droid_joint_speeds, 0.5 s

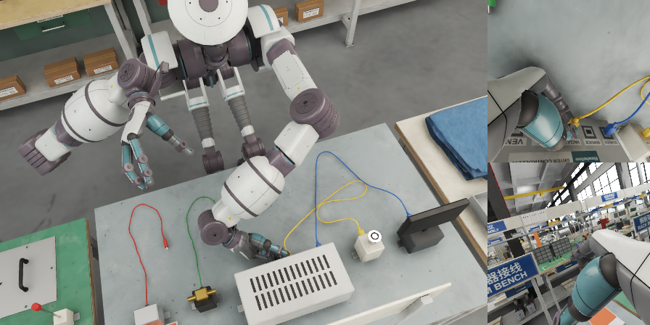R joints 128 60 -47 132 43 -96 112, 688 -239 484, 78 37 -50, 58 -73 37, 119, tips 21 -14 152, 30 130 154, 6 130 155. L joints 139 1 -118 80 72 -97 -48, 834 -6 43, 57 81 -10, 5 8 100, 0, tips 22 -44 152, 24 -71 153, 9 -56 78. Torso joints 271. Camera 1209 -164 1214, -53 11 -84, 31 95 -8

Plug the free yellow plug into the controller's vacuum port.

[0.00, 0.00, 0.00, 0.00, 0.00, 0.00, 0.00, 0.00, 0.000, 0.000, 0.000, 0.000, 0.000, 0.000, 0.000, 0.000, 0.000, -0.03, -0.01, -0.01, -0.13, -0.03, 0.04, -0.10, 1.00, -0.004, -0.002, 0.002, 0.000, 0.000, 0.000, 0.000, 0.000, 0.000, 0.000]
